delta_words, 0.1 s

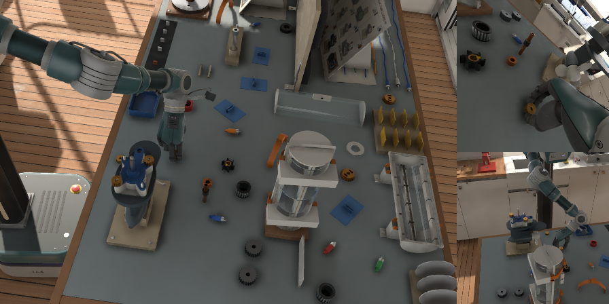R -57 1147 901, 1 100 -2, -7 -2 -100, 17, tips 14 31 125, 24 63 126, 6 63 125, -10 43 56, -22 42 51. Camera 1163, 7 78 62, 100 -9 0

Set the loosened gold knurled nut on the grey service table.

R right 0 close 14t500502500i500499500m500500500r500500500l501499500
